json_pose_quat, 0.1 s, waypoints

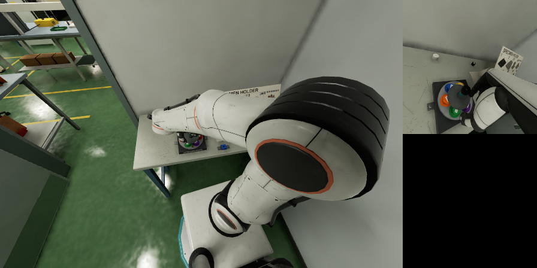R 462 76 111, 0 0 -100, 63 -78 0, 30, tips 21 32 177, 19 106 179, 9 61 105, -14 57 94, -31 55 84. Base. Head -16 52. Camera 12 135 717, 58 -17 -79, -28 -96 0
{"arm": {"position": [0.462, 0.076, 0.111], "rotation": [0.001, 0.942, 0.335, 0.001], "gripper": 0.030, "thumb": [0.021, 0.032, 0.177], "index": [0.019, 0.106, 0.179], "middle": [0.009, 0.061, 0.105], "ring": [-0.014, 0.057, 0.094], "little": [-0.031, 0.055, 0.084]}, "base": [0.000, 0.000, 0.000], "head": [-0.287, 0.915]}

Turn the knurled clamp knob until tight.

{"arm": {"position": [0.462, 0.097, 0.111], "rotation": [0.001, 0.942, 0.336, -0.006], "gripper": 0.027, "index": [0.021, 0.098, 0.178], "middle": [0.009, 0.062, 0.105], "little": [-0.030, 0.055, 0.084]}, "head": [-0.284, 0.915]}
